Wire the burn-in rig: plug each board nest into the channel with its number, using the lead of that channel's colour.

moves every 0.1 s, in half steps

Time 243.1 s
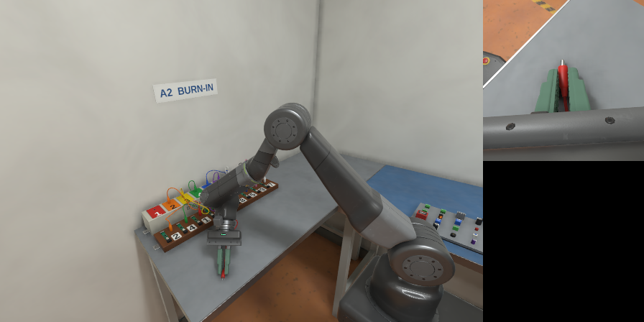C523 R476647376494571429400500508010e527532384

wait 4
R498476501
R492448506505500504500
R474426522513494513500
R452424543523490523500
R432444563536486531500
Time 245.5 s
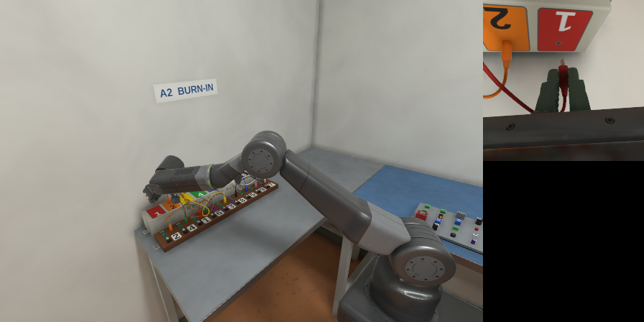C523 R399618444442573537443497418010e512549381

R492524510
R499510503
hold
hold
hold
hold
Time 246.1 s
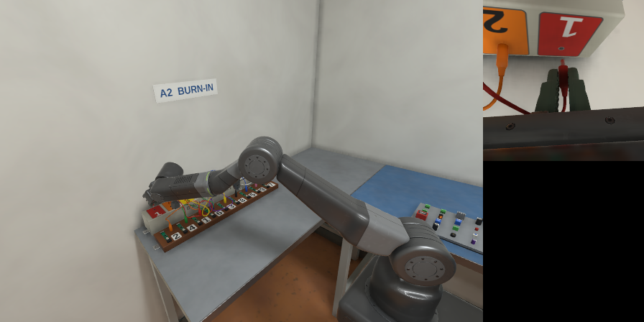C523 R398621445441571539444500417010e510552381

R506498501
hold
hold
R503496501
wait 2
R502506499
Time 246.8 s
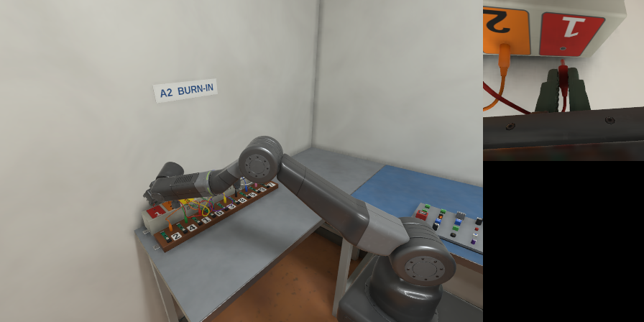C523 R398621445441571539444500417010e511552381

R502514499502500499500
R502518499
R502514499
R504512499
R504510499
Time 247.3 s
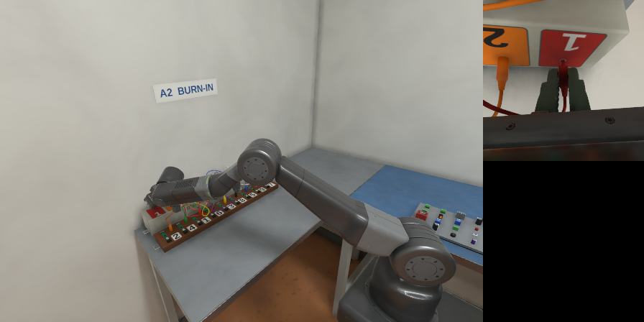C523 R398625445442571540444501417010e510554382

R503514501
R503518501
R503522501
R503526501
R503526501
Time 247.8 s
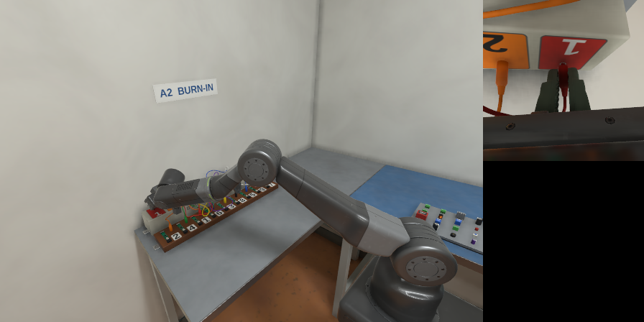C523 R398627445441570541444501417010e509554382

R503524501
R503510501
R503502501
R504498499
R504496499
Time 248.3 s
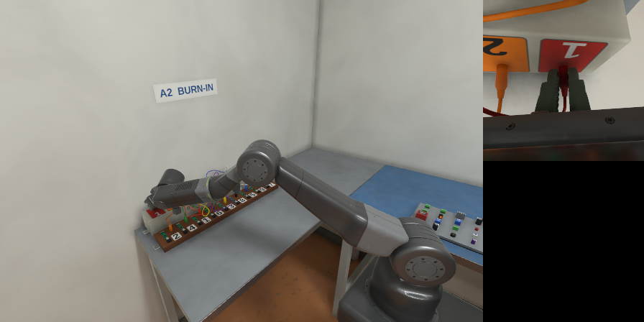C523 R398627445441571540444501417010e509555382

R504494499
hold
hold
R504496499500500500510
R504496499500500500514
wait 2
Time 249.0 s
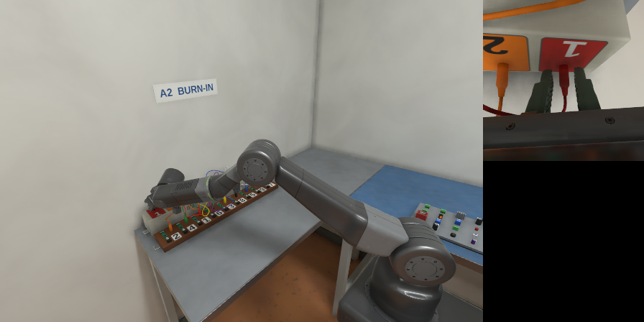C523 R398627445442571540444501417024e509554382

R503500501
R504496499
R511476495
R520450486
R530428480
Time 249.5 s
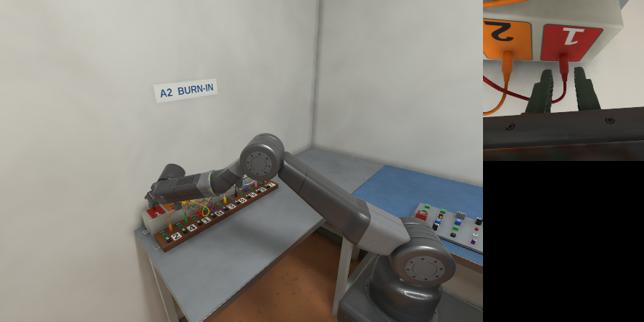C523 R401620443442571540444501417024e512550381

R539418478
R552424494
R562440513
R574466541
R579490560498500501500
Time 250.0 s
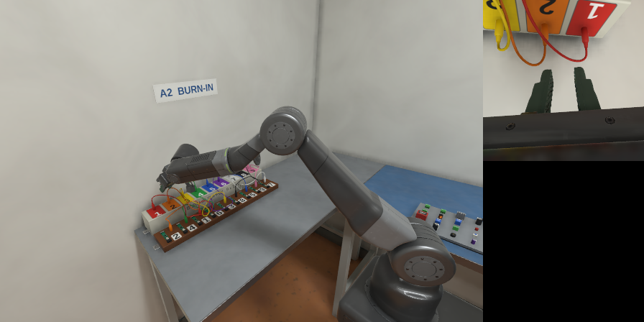C523 R417605447442571540444501417024e525533379

R582500570
R575504567
R554522558
R529548546
R503562529
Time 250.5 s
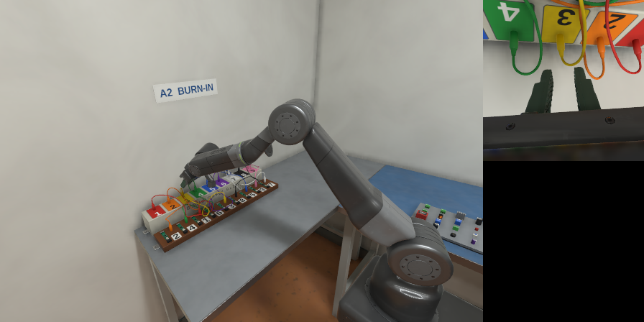C523 R430613463441571539444500417024e531530388

R486564519
R480552514
R480540514
R480532514
R482526512
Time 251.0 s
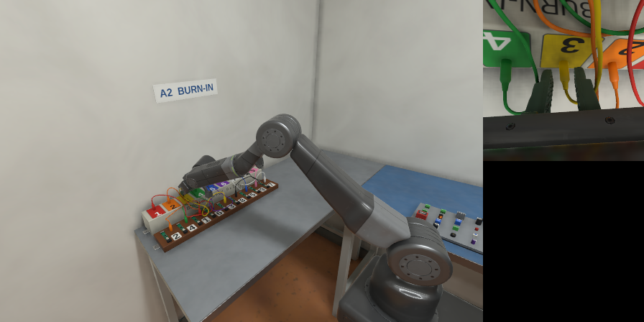C523 R425626467442571539444500417024e524540392

R493514507
R501502502
hold
hold
R502498499500500500476
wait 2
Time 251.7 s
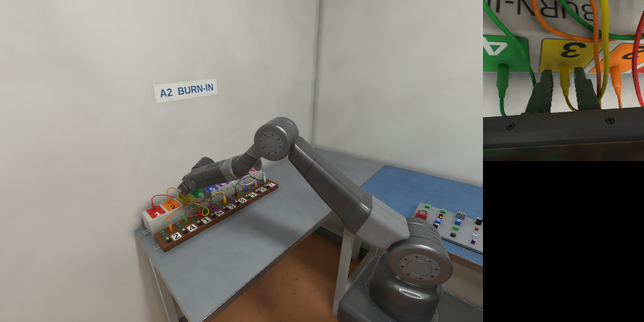C523 R424627468442571539444500417024e522542393

hold
R503498501
hold
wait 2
R503508501
R503514501
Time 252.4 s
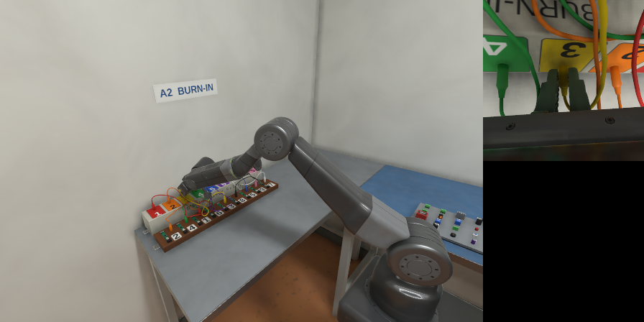C523 R424627468441571539444500417011e522543393

R503516501500500500500
hold
R503510501
R503504501
R503498501
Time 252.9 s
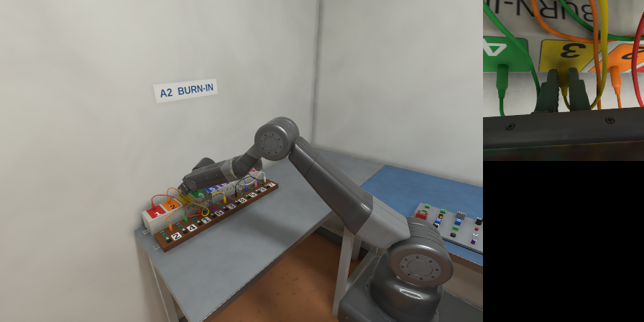C523 R424627467441570540445500417011e522543393

R503496501
hold
R503494501
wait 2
R503496501501500502510
R503498501501500502517
hold
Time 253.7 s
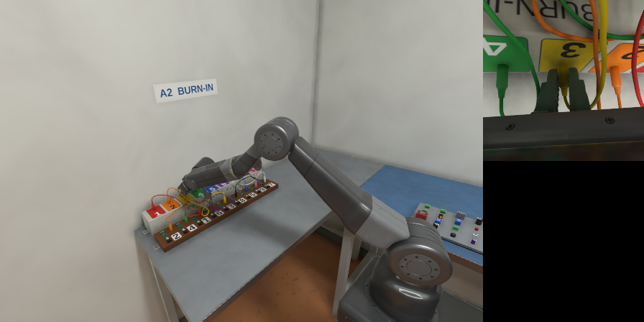C523 R424627467441571539445500417011e522542393

hold
hold
R506494498
R517476489
R530452480
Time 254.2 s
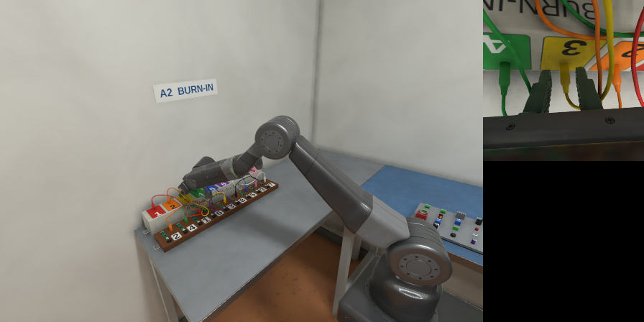C523 R425625467441571539444500417028e524540393

R545426470
R556410464
R559402462
R558406461499504498517
R568424451499508498500
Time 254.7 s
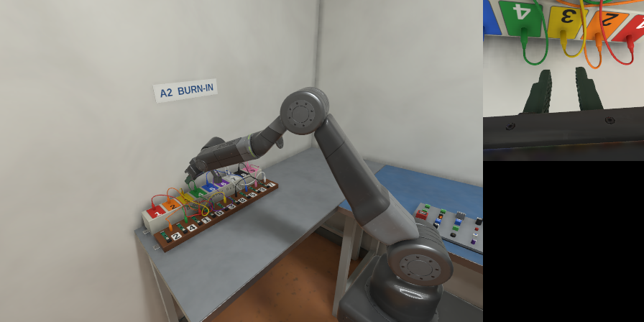C523 R439602458441570540444500417028e540521383

R583446441499512498500
R591466435499518498500
R594482431499520498500
R597492429499520498500
R597494429497522499500
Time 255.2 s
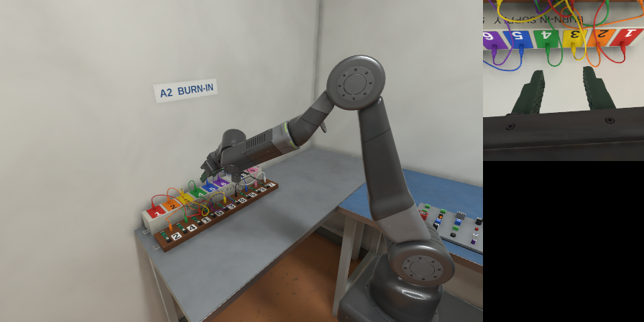C523 R463593440449572548431500427045e561507369

R596494427498522501500
R596496427500520500500
R595496430500520500500
R590494434501520502500
R573496448501516502500
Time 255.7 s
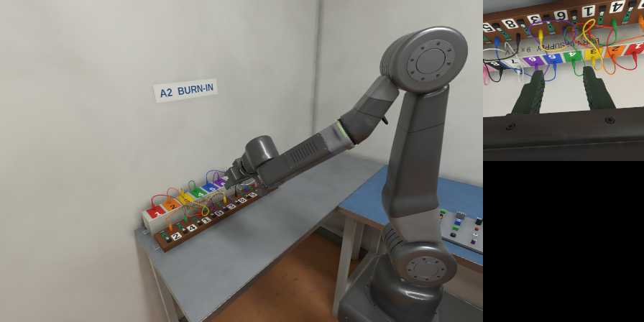C523 R489592420459571557419500442045e582500358

R553498464500512500500
R526500482
hold
hold
hold
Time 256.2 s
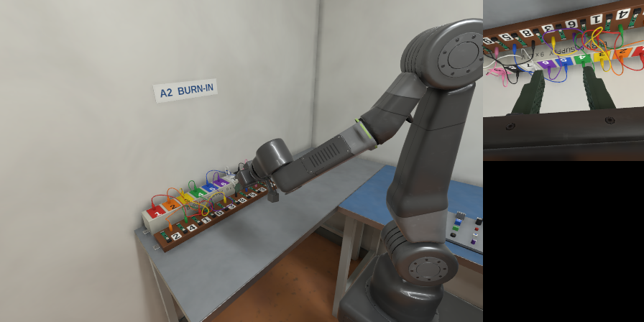C523 R495592415462571560416500446045e588499356

hold
hold
R500500500
R497500499
hold
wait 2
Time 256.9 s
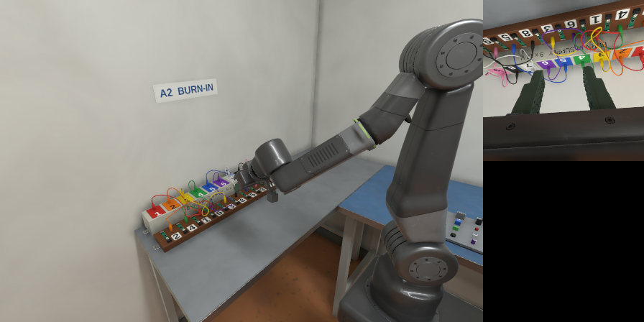C523 R495592415462571560416500446045e588499356

hold
hold
hold
hold
hold
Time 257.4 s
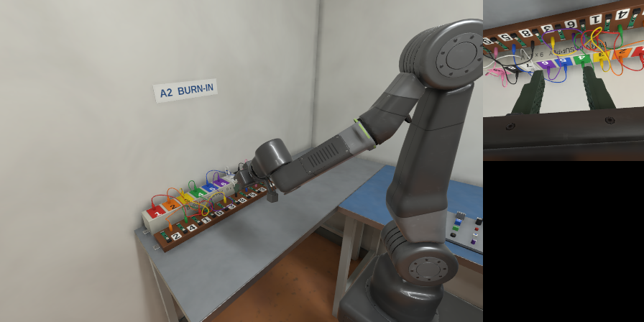C523 R495592415462571560416500446045e588499356

done
